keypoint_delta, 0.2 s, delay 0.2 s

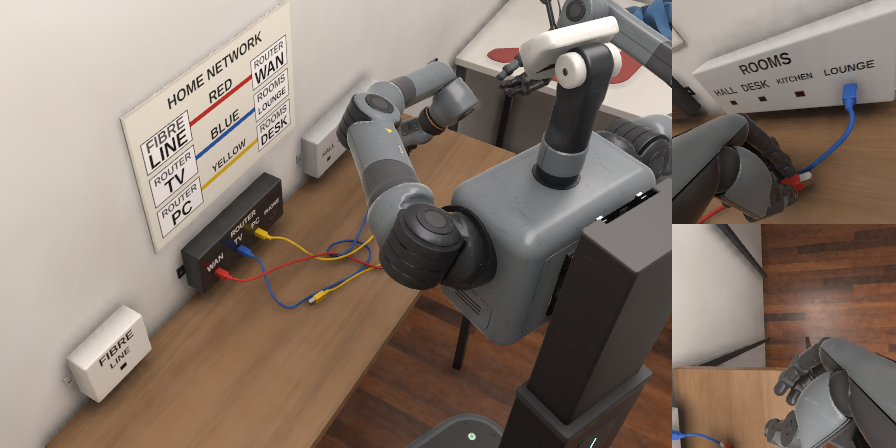R 386 905 1359, -87 46 -18, 40 87 28, 25, tips 17 26 123, 25 68 125, 6 67 124, -13 40 67. L 144 1051 1269, -2 98 20, 99 0 10, 5, tips 15 -38 123, 25 -59 126, 6 -60 124, -13 -42 57. Base. Camera 1077, 0 71 71, 100 0 0

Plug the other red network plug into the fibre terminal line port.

R500500500499497499502504502t500500500i500500500m500500500r500500499 L502504483496501499506501500t505476490i499516494m500511495r500500500 B500500500
